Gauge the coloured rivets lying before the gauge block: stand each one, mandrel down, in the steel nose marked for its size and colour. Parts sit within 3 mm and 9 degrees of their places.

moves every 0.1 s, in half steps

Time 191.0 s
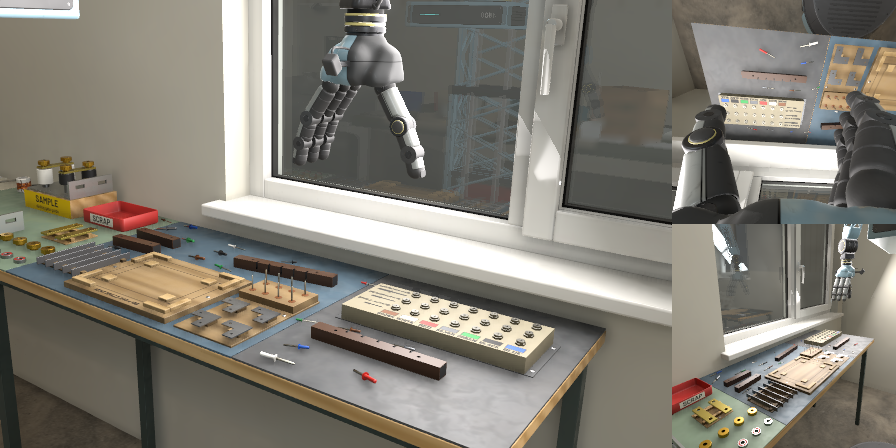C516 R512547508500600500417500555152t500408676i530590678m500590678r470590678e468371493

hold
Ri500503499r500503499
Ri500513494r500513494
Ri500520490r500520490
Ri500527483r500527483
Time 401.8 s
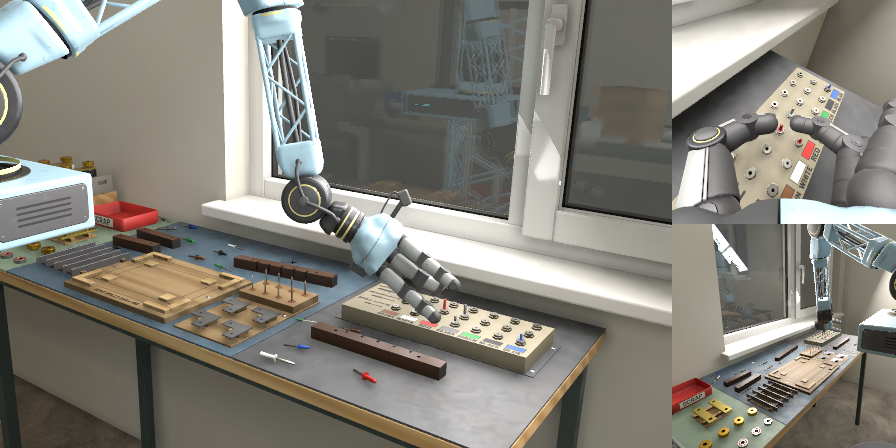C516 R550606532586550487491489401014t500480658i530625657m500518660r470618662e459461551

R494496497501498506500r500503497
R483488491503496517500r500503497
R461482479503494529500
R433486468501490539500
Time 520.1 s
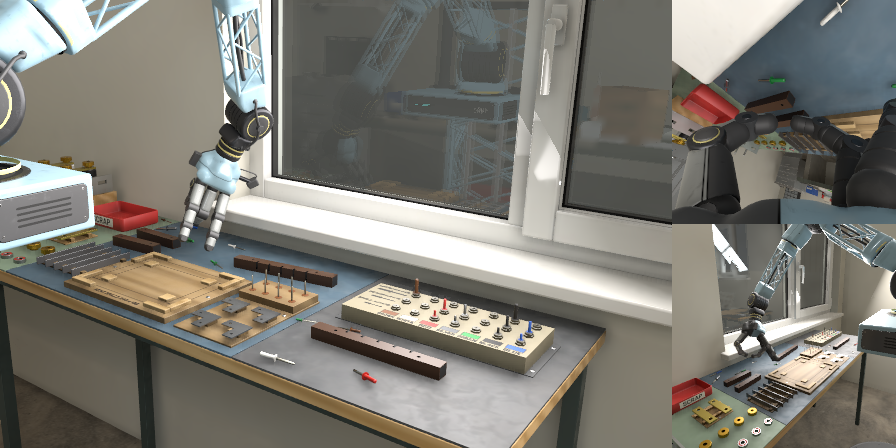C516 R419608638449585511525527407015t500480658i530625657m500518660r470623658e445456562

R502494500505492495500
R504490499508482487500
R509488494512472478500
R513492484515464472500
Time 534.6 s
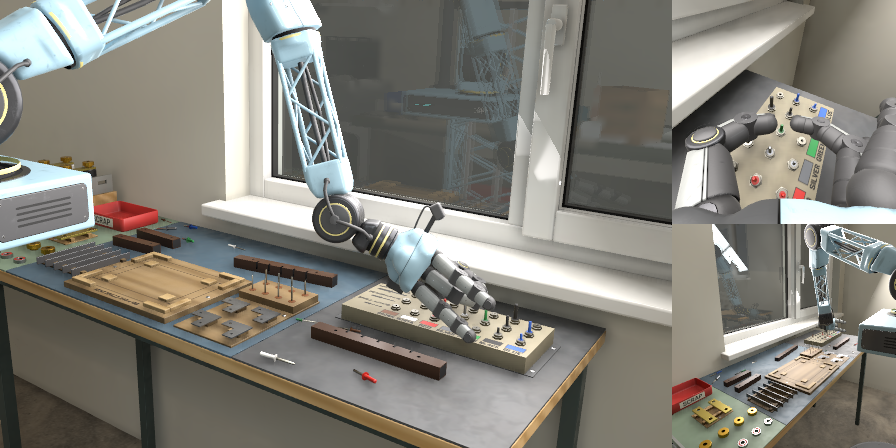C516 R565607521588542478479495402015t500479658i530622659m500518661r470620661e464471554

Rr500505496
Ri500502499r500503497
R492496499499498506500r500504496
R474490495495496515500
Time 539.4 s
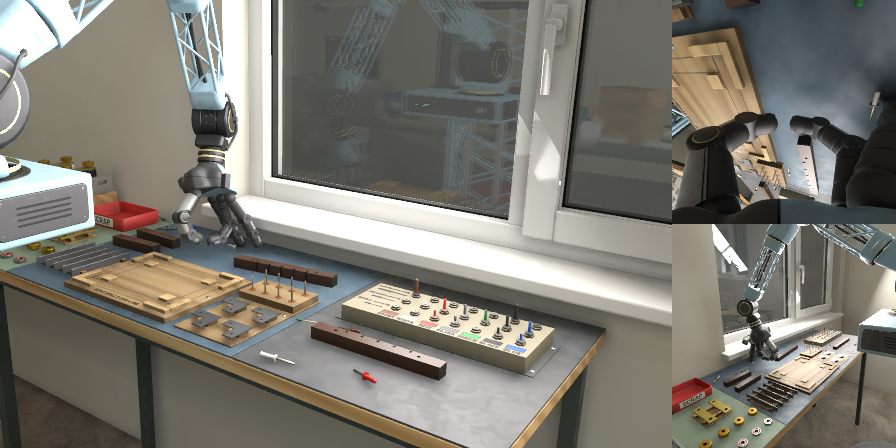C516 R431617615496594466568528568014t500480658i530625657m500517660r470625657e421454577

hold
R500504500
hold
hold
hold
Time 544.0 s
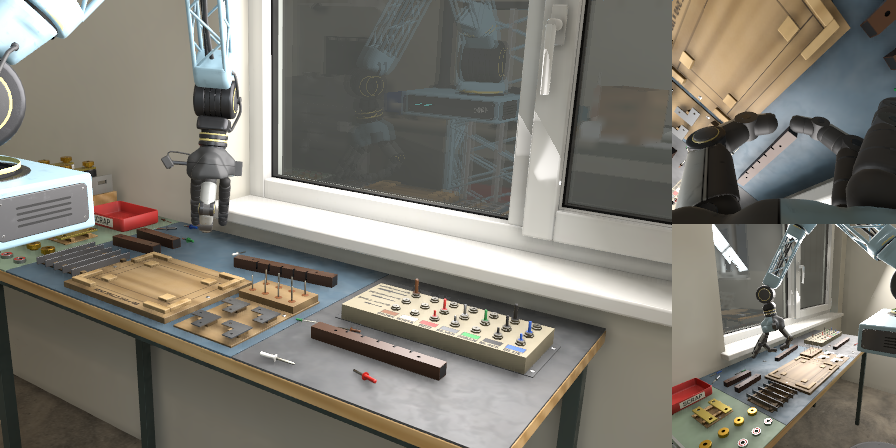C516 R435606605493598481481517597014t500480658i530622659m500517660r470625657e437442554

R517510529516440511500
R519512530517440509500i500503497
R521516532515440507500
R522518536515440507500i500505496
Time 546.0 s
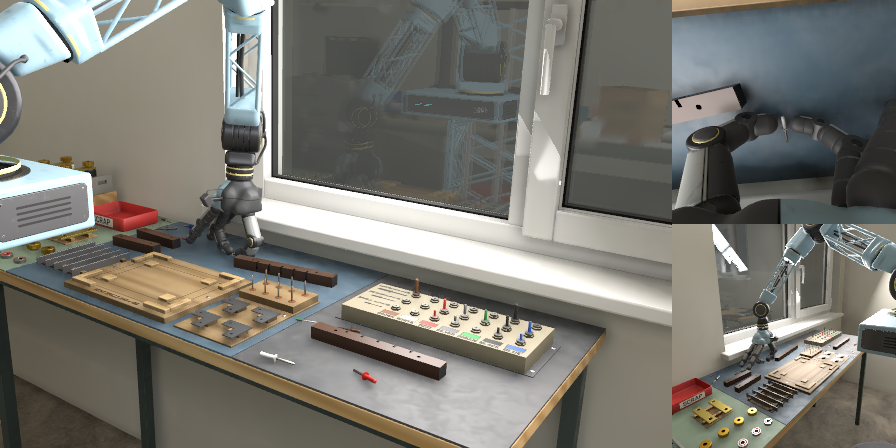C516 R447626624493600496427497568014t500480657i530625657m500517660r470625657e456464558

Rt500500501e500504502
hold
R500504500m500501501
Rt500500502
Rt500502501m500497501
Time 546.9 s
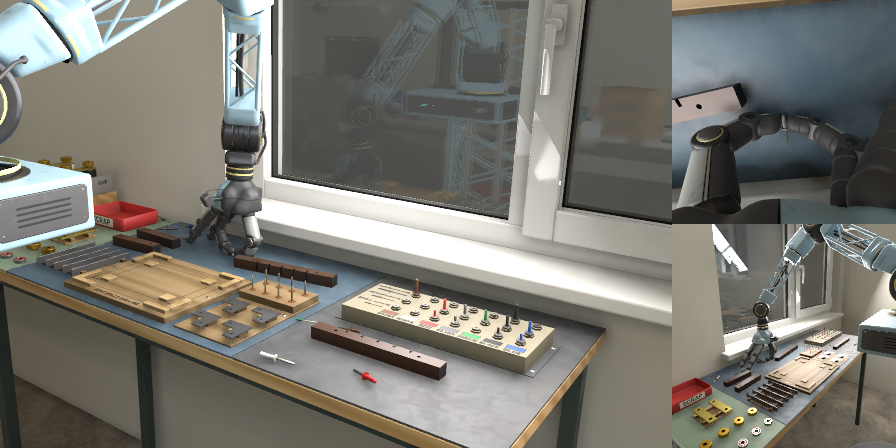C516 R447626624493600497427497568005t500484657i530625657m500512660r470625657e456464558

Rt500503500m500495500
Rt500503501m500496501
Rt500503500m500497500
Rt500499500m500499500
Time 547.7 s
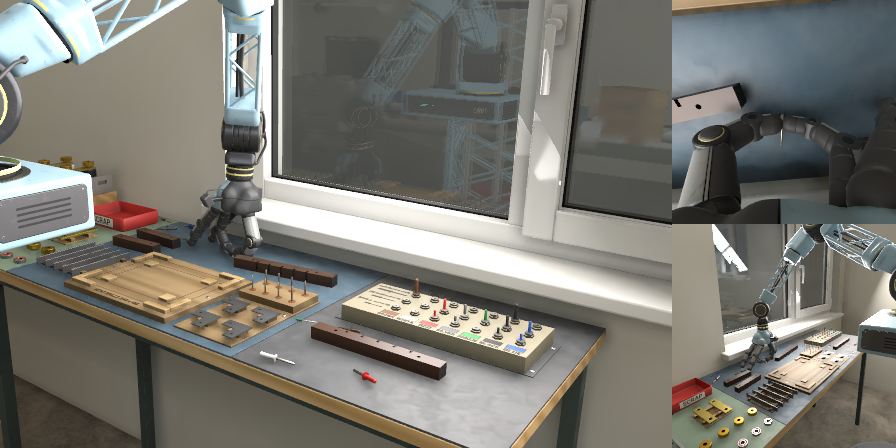C516 R447626624493600497427497568000t500487657i530619662m500507659r470620661e456464558

R500492500i500492506m500495498r500492506
R500482500t500503499i500492506r500492506
R500474500t500504498i500492505m500494497r500492505
R498476500i500492505r500492505
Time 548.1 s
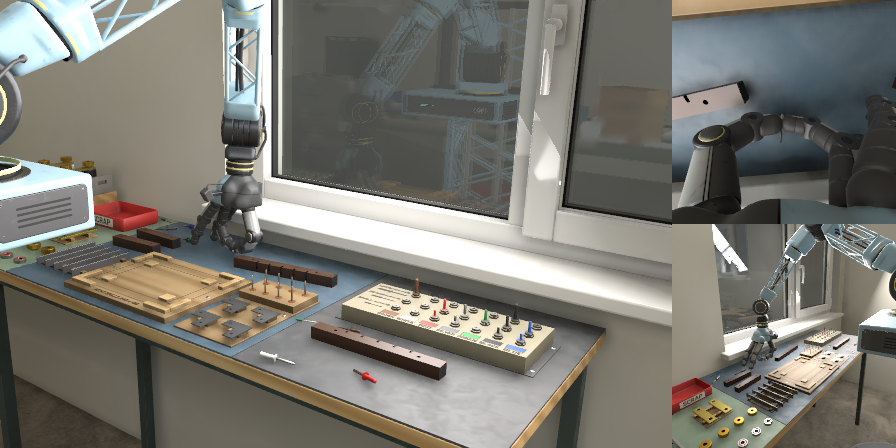C516 R447622624493600497427497568000t500487657i530608669m500507659r470610668e455462556

R500486500t500505498i500492505r500492505
R500496500i500492505r500492505
Ri500492504m500493496r500492505
Ri500494503r500492504
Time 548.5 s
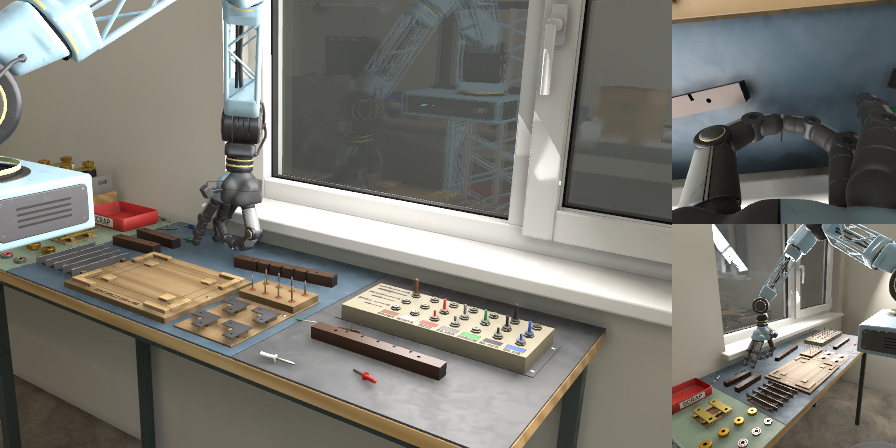C516 R447621624493600497427497568000t500487657i530599674m500507660r470600674e455461556

R501498496i500495502r500494503
R502486480498500500500
R505472460
R523462439496504497500
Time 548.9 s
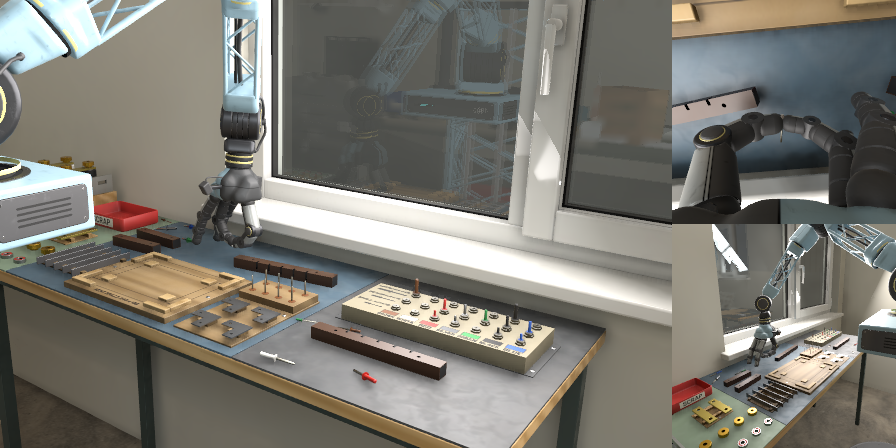C516 R447618618494600496427498568000t500487657i530595676m500507660r470596676e455457553

R544462423496508497500
R568464413496514497500
R582466407498522498500
R588470408503536496500
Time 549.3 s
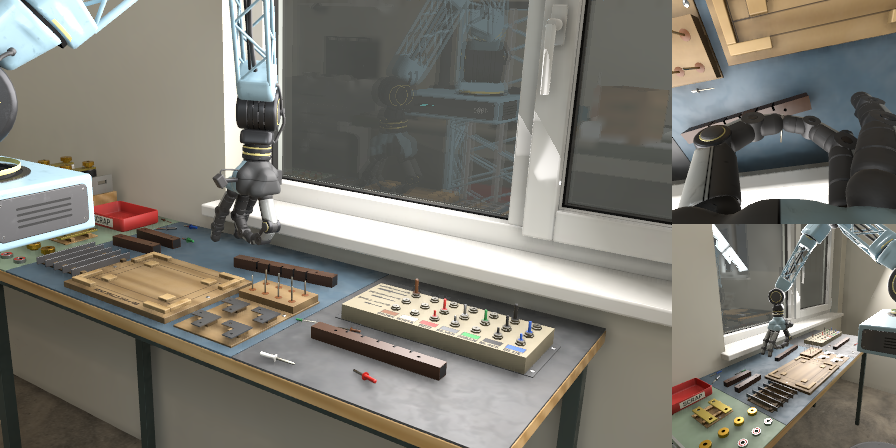C516 R461611601495600495436500576000t500487657i530595676m500507660r470596676e456448540

R585474414509548496500
R579478423515556497500
R573482430517560497500
R570484437519562497500
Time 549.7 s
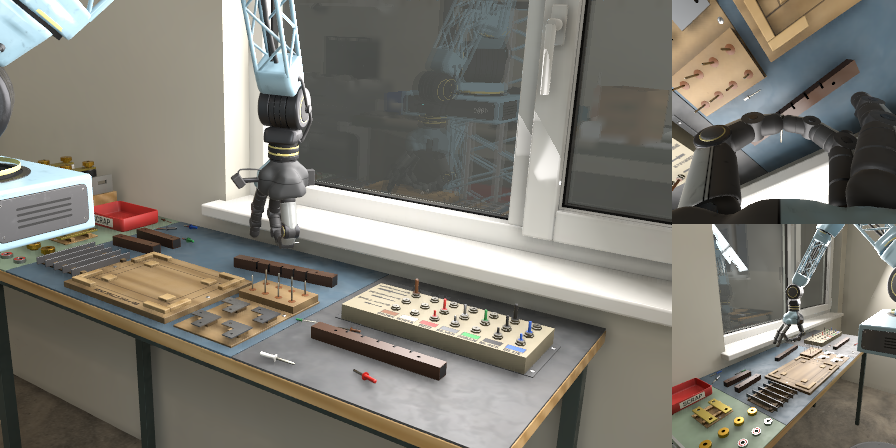C516 R477606586498600507470493595000t500487657i530595676m500507660r470596676e457440525

R565486443519564497500
R563488444520562500500
R562490446522562500500
R562490448522562500500
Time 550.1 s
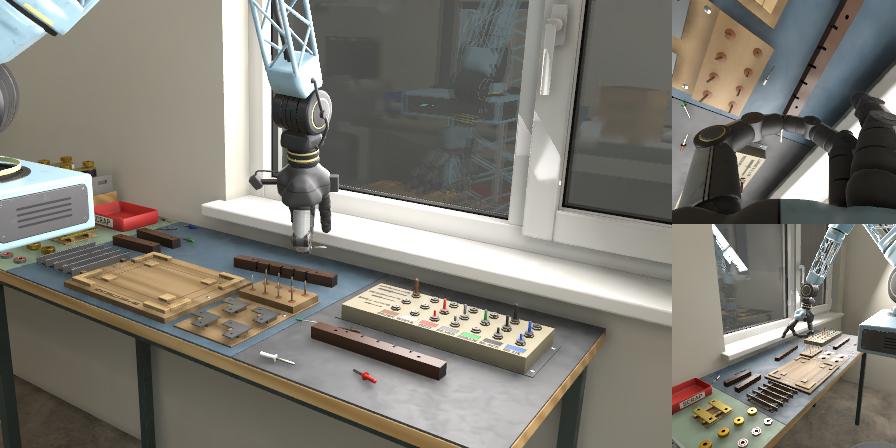C516 R491604575505598521514478597000t500487657i530595676m500507660r470596676e457436512

R560490450523562498500
R555492451524560500500
R557494453524560500500
R557494453526560501500
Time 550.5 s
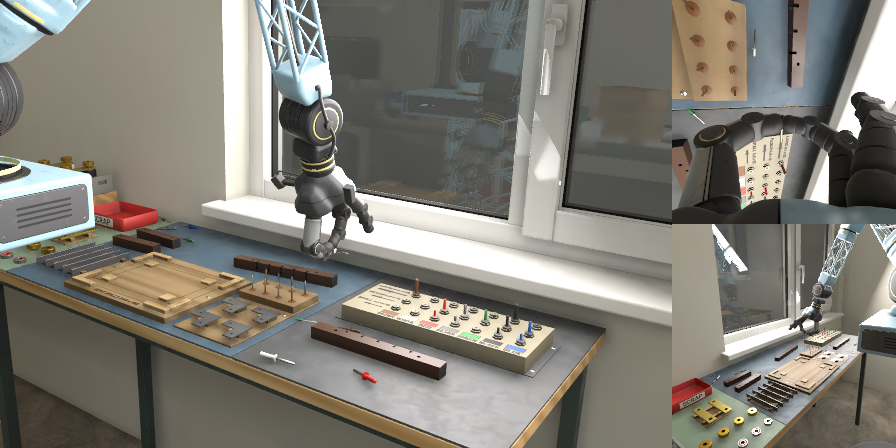C516 R503602565516593533552464577000t500487657i530595676m500507660r470596676e459435500

R554494459528560501500
R554494457528558501500
R556496457530558501500
R555498463531558499500
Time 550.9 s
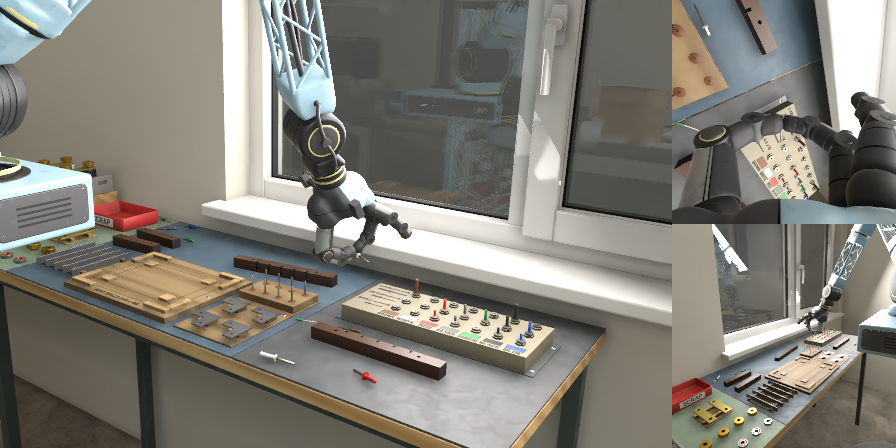C516 R514601557531586541578452541000t500487657i530595676m500507660r470596676e463438486

R556498461533558500500
R555498463535556500500
R553500465536554500500
R555502467536554500500e531554416
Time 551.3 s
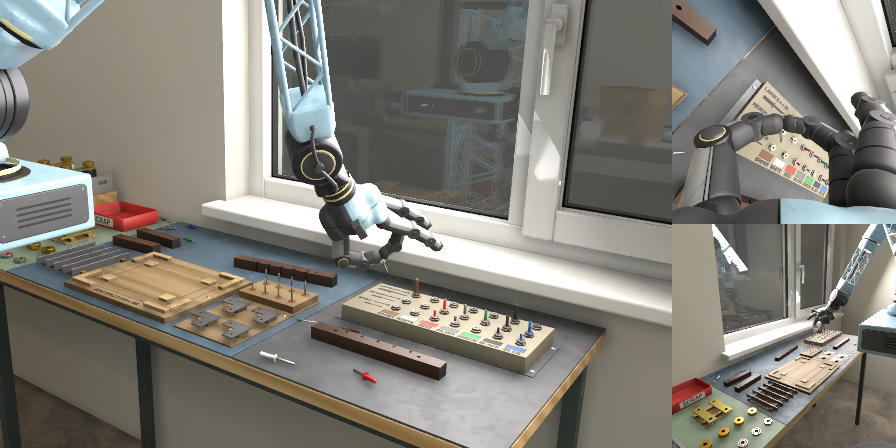C516 R526600550547576545586449496000t500487657i530595676m500507660r470596676e469446470

R554502469538554501500e531560418
R554504471541552499500e534572415
R554506473543550498500e534584413
R555510477543550496500e536600413
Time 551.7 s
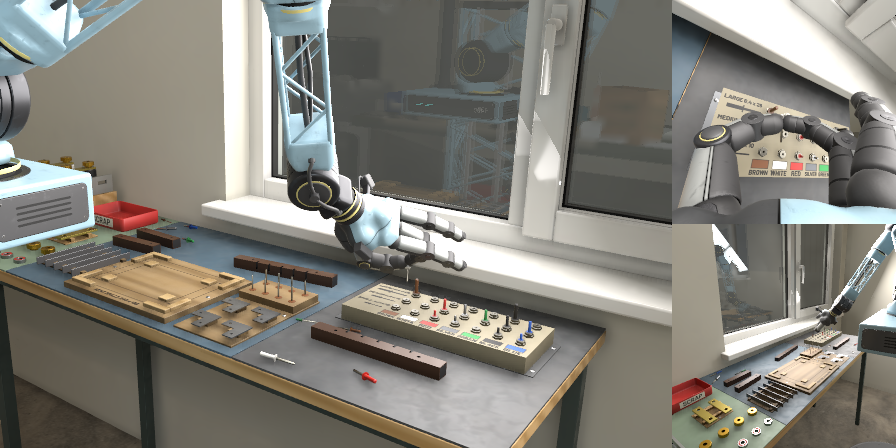C516 R538601544564563544576457452000t500487657i530595676m500507660r470596676e475459454

R554512483543548496500e535610419
R546514490543542496500e531614428
R539516499540534495500
R528516505532524493500
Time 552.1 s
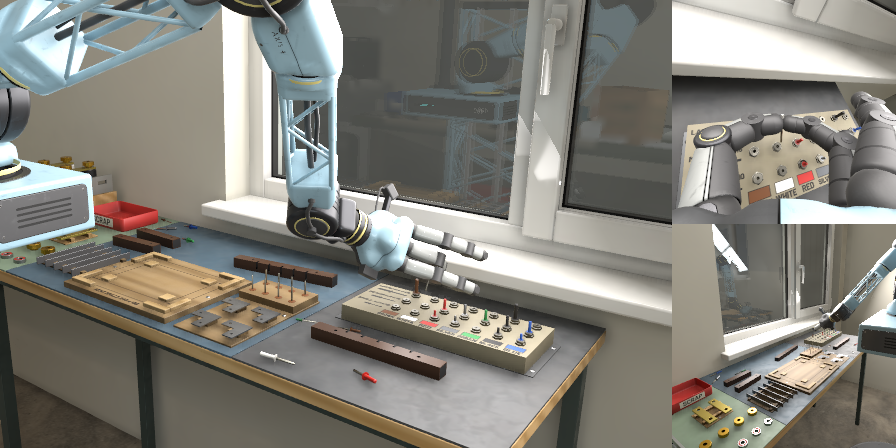C516 R547604542577550540558474423000t500487657i530595676m500507660r470596676e481480440

R519514509523516496500
R509510506513508496500
hold
hold
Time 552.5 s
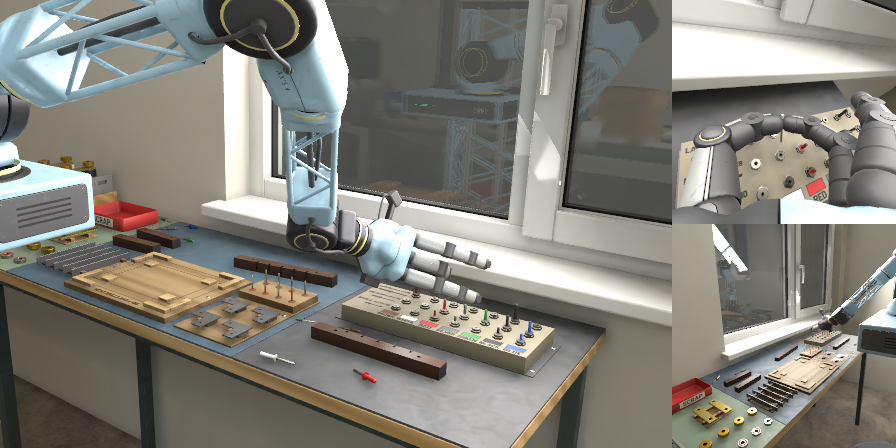C516 R549605543580545540553479418000t500487657i530595676m500507660r470596676e483490436

R500500502500500500500
hold
hold
R488506490
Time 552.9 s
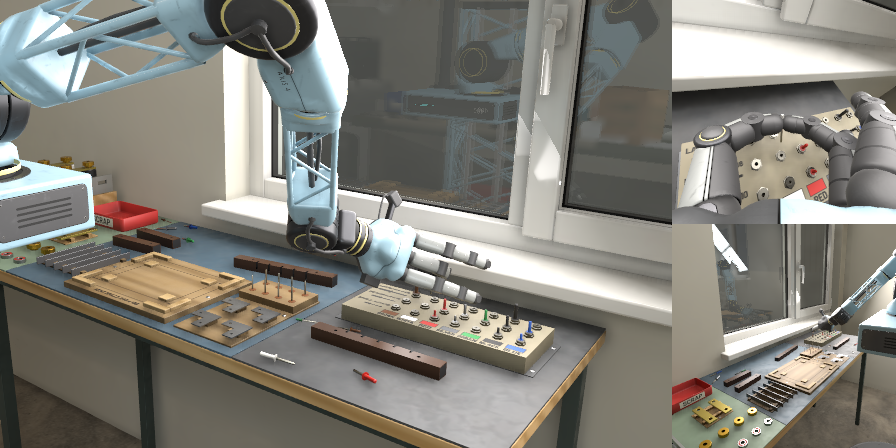C516 R549605543580545540553479418000t500487657i530595676m500507660r470596676e484490436

R477512480
R483514483
R497512491
R504512499
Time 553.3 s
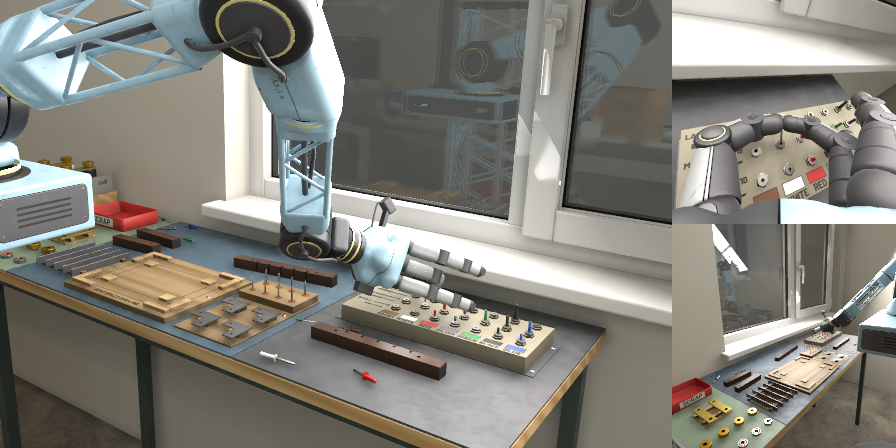C516 R547608540580545540553479418000t500487657i530595676m500507660r470596676e483492434

R502510500
R502508500
R502506500
R500506498
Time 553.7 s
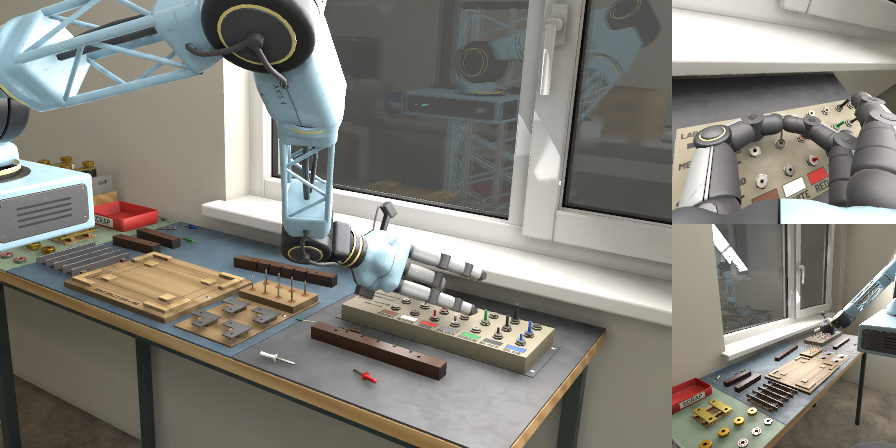C516 R547610540580545540553479418000t500487657i530595676m500507660r470596676e484494434

R496504497
R493502493
R492498490
R490498488
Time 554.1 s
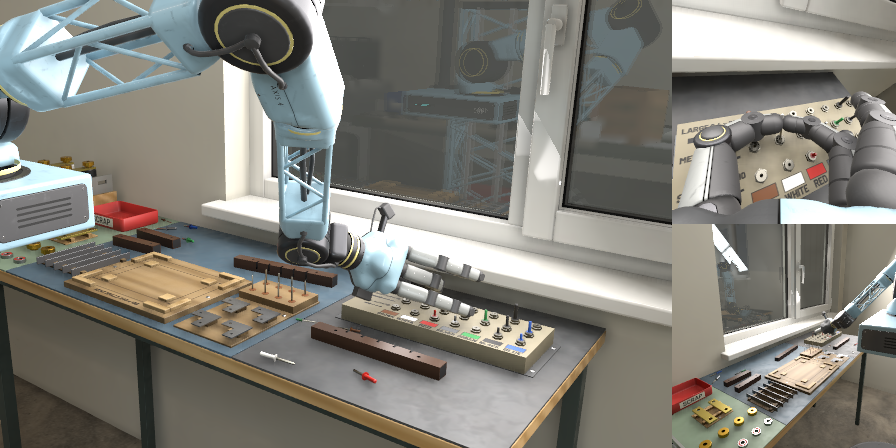C516 R546610539580545540553479418000t500487658i530595676m500507660r470596676e483494433

R488498486t500505497i500499501m500494497r500499500
R488498486
R490500488
R495500493
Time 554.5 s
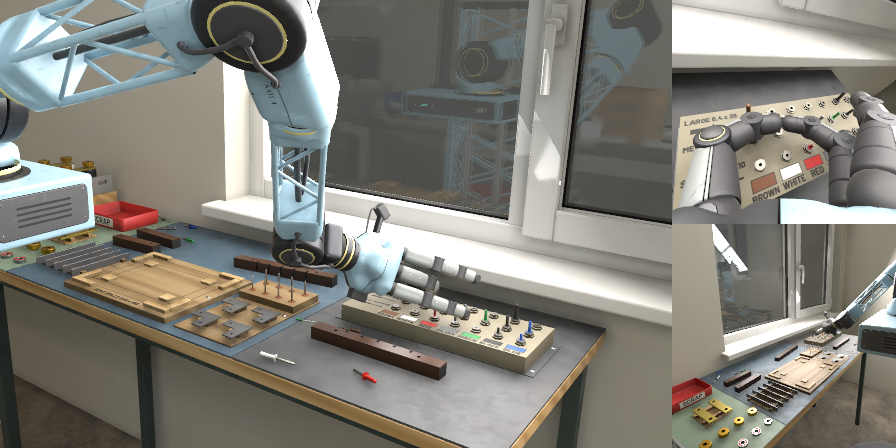C516 R544610537580545540553479418000t500486659i530595677m500507660r470595676e482493431

hold
hold
hold
R500508498t500504498i500502499m500496499r500502499
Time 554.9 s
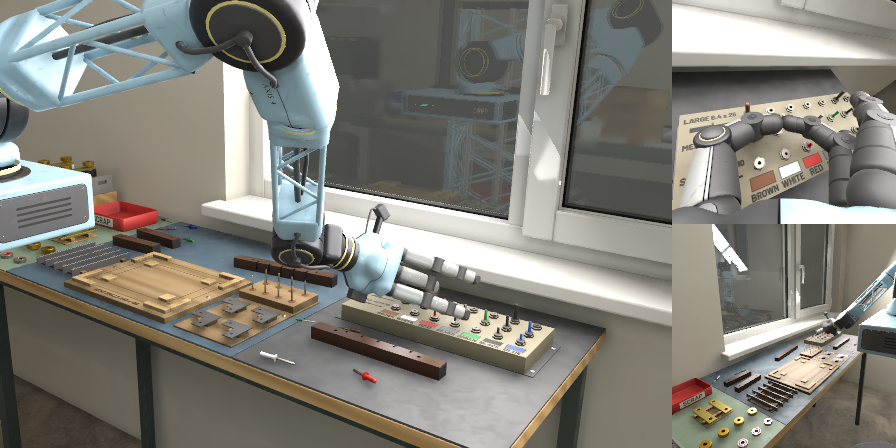C516 R544610536580545540553479418000t500487658i530595677m500507661r470595676e482493431

R500516498i500506497r500506497
R500520500i500509495m500496498r500509496
R500516500t500503498i500508495m500495497r500508496
R500512500i500506497r500506497
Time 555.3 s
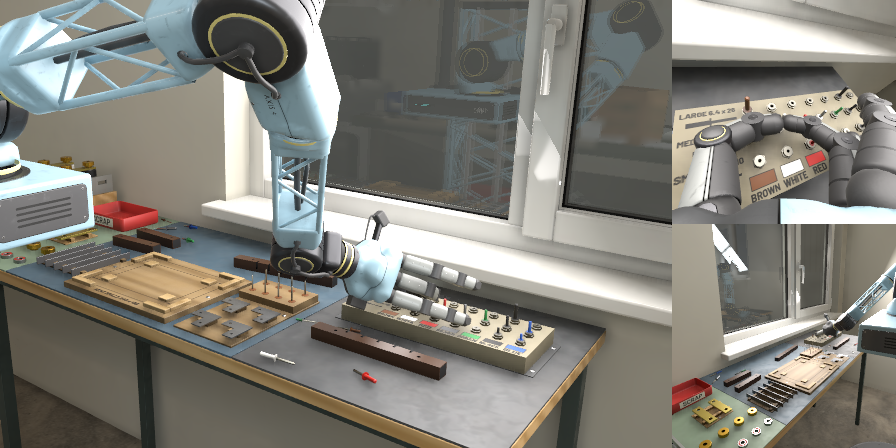C516 R544613536580545540553479418000t500487658i530603672m500508661r470603672e482496431

Rt500503498i500502499m500494496r500502499
Rt500504498i500498501m500493496r500498501
Ri500494503m500492496r500494503
Rt500505497i500493503m500492495r500493503
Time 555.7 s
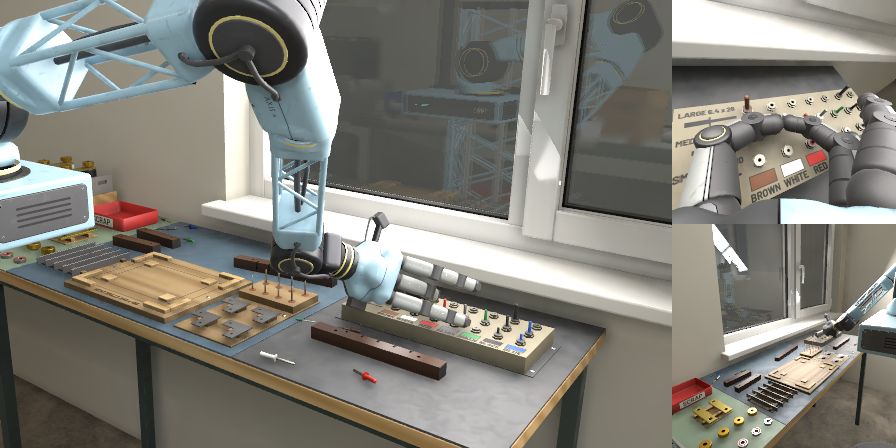C516 R544613536580545540553479418000t500487657i530601673m500508661r470601673e483497431

Rt500502499i500498501m500496498r500499501
R502504502t500499500i500504498m500499500r500504498
Rm500501500
Rt500499500
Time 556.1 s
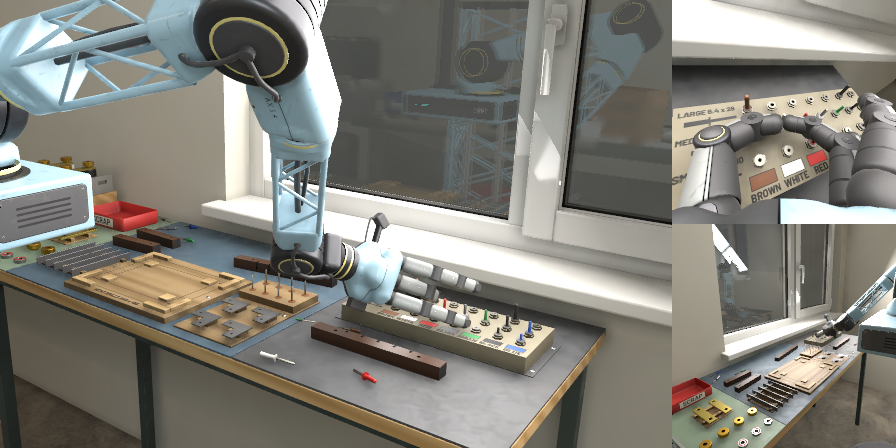C516 R544613536580545540553479418000t500487657i530603672m500508661r470603672e483497431

Rt500498500m500502500
R500502500m500502500
R498496500t500494501i500502499m500506500r500502499
R496488501t500492501i500511493m500509500r500511493e497492495
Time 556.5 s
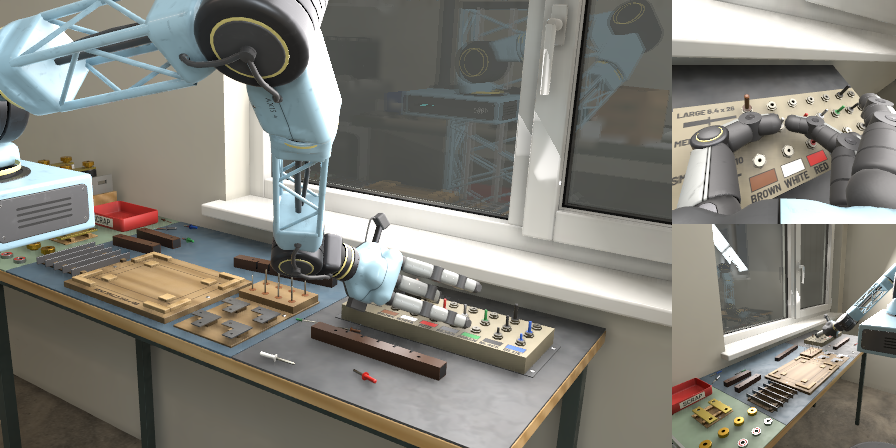C516 R544613536580545540553479418006t500483657i530605671m500513661r470605671e483497431

R491474503t500495500i500514491r500514491e492480497
R489464502t500498500i500514491m500504499r500514490e490468500
R491466503i500511492r500510492e491468503
R495480503i500507494r500507494e496482501
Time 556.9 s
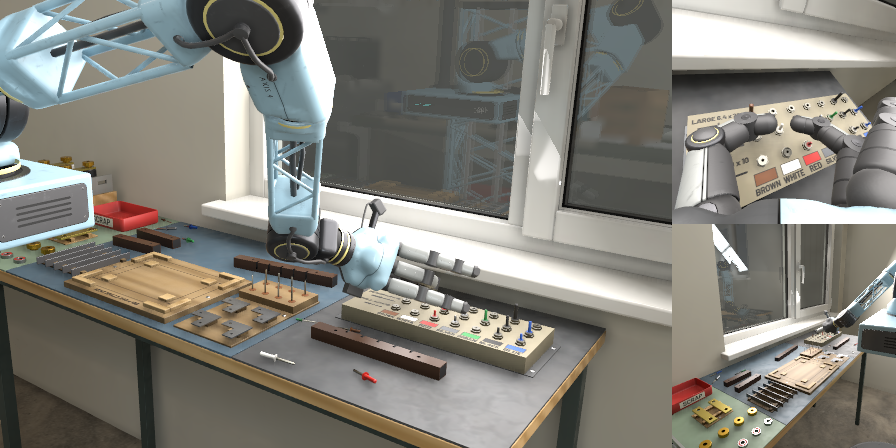C516 R542607537580545540553479418015t500479657i530622659m500518660r470621660e481492430

Re500496502
R500500500i500502498
Ri500504496
Rr500501499
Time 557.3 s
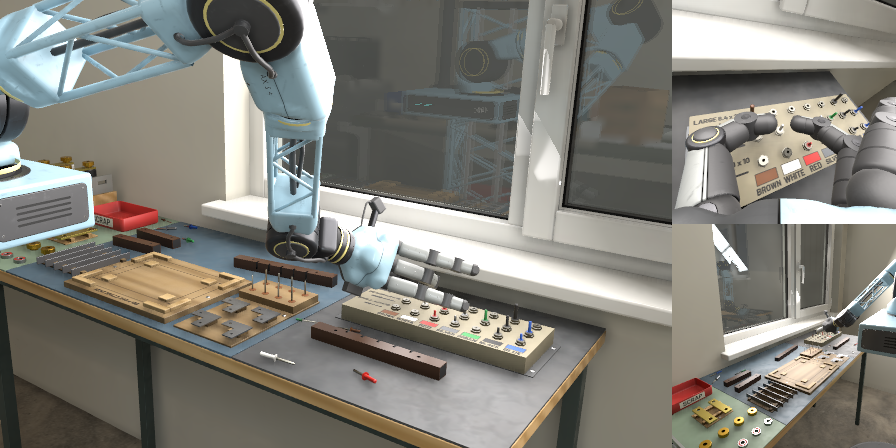C516 R542607537580545540553479418015t500479658i530622660m500518660r470624658e481491431

R493494495496490501500
R484486489492476501500i500503497
R466482476485464503500
R447484464480456509500
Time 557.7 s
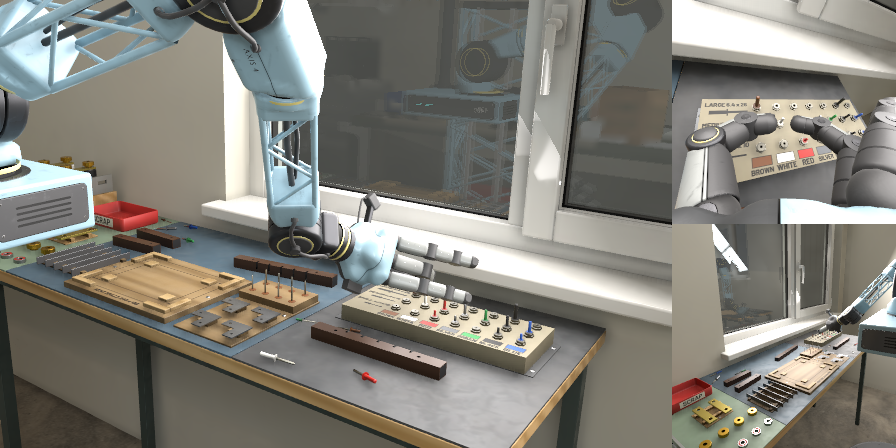C516 R537605534571550549566474430015t500480658i530621661m500518660r470624657e476484427

R430486457471452513500i500503497
R421490451465450514500e433392490
R421492453459452515500e437392511
R423494454457454515500i500503497e446390539
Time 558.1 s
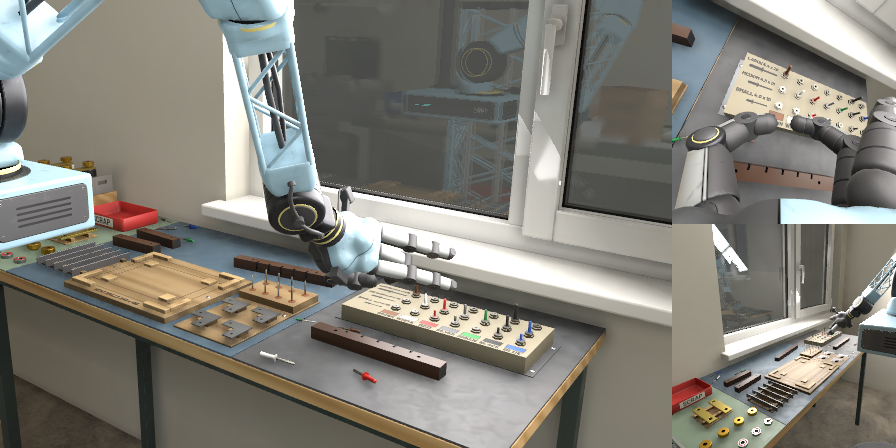C516 R521603525549568555587468463015t500480658i530619662m500518660r470625657e464464425

R426494458455456514500e458386576
R430496461453460514500i500503497e466388602
R435498466455464514500i500506495e473400617
R442498469459470513500e477416620
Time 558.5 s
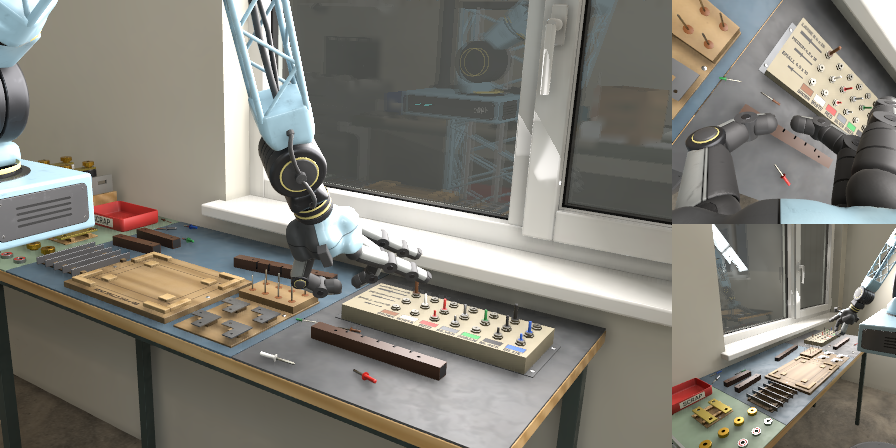C516 R507603517529586542595469497015t500480658i530620661m500518660r470625657e456443441

R452500473461472511500i500505496
R456500476464474510500i500503497
R459500480468478507500
R462500483470480507500
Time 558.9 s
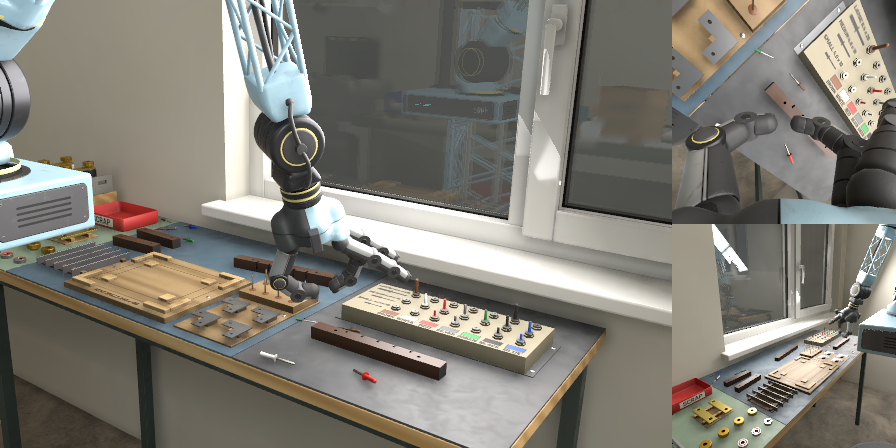C516 R498603512519595526595475518015t500480658i530624657m500518660r470625657e453432462

R464500483470480507500
R467500482471480505500
R466500484473482503500e482478598
R468500484473482503500
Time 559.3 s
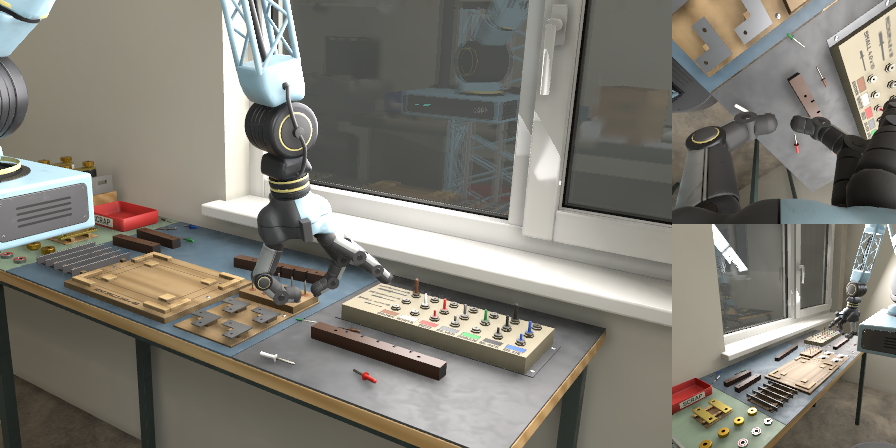C516 R492603508514598510592483535015t500480658i530625657m500518660r470625657e449426481

R470502485473482505500
R470502486473482503500e484494589
R470502486475482504500e485496585
R472502487475480504500e483498586
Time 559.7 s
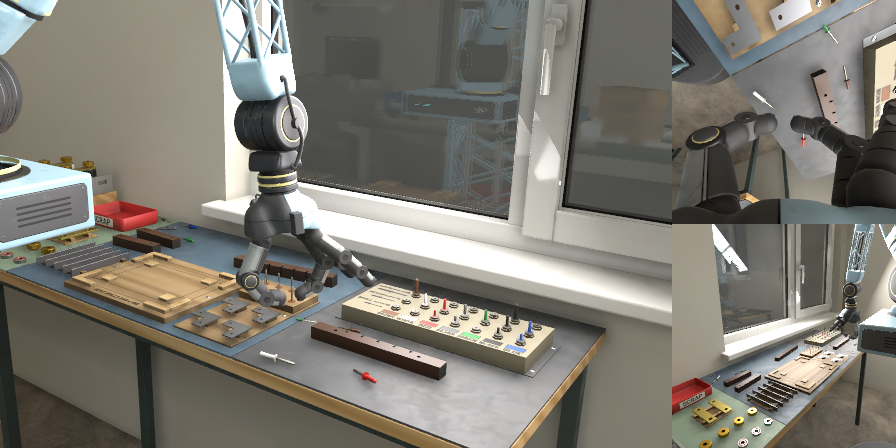C516 R486604504511599495587492548015t500480658i530625657m500518660r470625657e446424497

R473504489473480503500e485502587
R472504489473480501500e483506582
R472504487473480501500e484508580
R470504486471478501500e483512584
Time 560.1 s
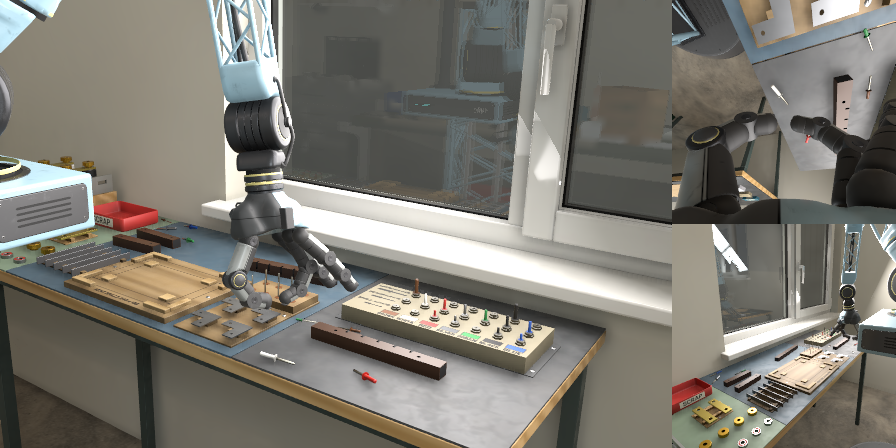C516 R480605502512597480579503561015t500480658i530625657m500518660r470625657e443425513

R470506486469474501500e487516583
R468508486469472501500e493520574
R472510487467470500500e498526567
R474512487465466500500e501534573
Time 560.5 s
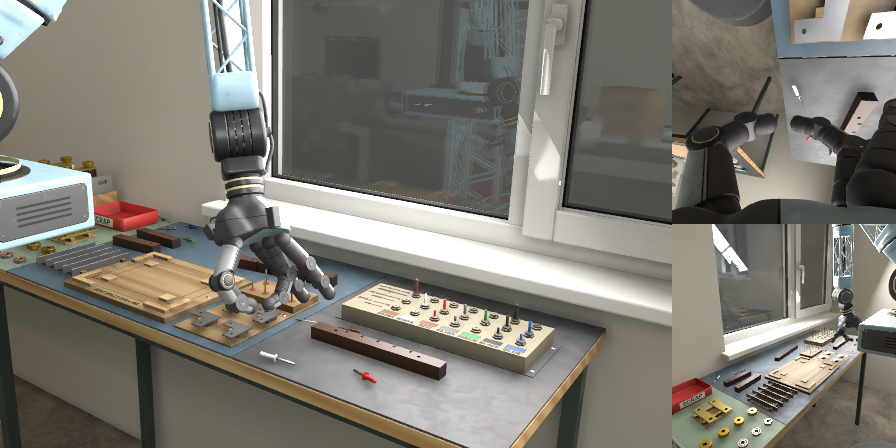C516 R474606498517591462566518573015t500480658i530625657m500518660r470625657e441429528

R483510493470470499500e500534569
R492508499476476498500
R498506500486486498500
R498504500
